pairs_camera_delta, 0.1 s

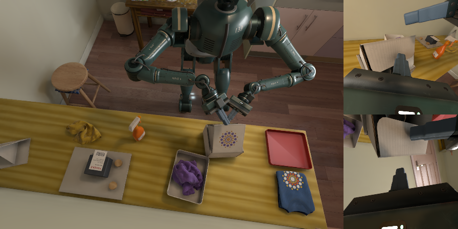R 241 34 766, 53 84 11, 80 -54 25, 0. L 276 32 853, -62 78 -9, -77 -58 28, 0. Base. Camera 979, 0 -43 -90

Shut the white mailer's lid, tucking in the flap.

R: position x=+22 y=+28 z=+7 rotation rx=+1.6 ry=-2.6 rz=-2.4 grip=+3 | L: position x=+1 y=+1 z=+0 rotation rx=+0.1 ry=+0.1 rz=-0.2 grip=+4 | base forward=+0 left=+0 turn_left=+0.0
